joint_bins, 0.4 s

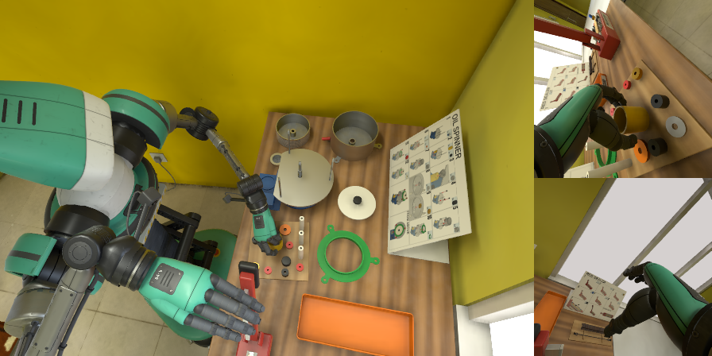R joints 133 63 -80 124 -113 92 -116, 452 -219 571, 49 -9 -87, 85 -15 50, 96, tips 15 -12 123, 21 106 124, 4 106 125, -13 107 122, -28 104 102. L joints 20 39 -40 117 45 -56 -46, 432 67 54, 42 5 -90, -12 99 0, 61, tips 15 -9 124, 24 -85 126, 6 -85 125, -10 -41 66, -21 -39 60. Torso joints 290. Base. Camera 576 -291 1129, -17 47 -86, 97 21 -8

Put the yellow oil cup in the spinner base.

128 128 128 128 128 128 128 255 128 128 128 128 128 128 128 128 128 128 128 128 128 128 128 128 128 128 128 128 128 128 135 128 124 128 128 132 128 128 133 128 128 128 128 128 128 128 128 128 128 128
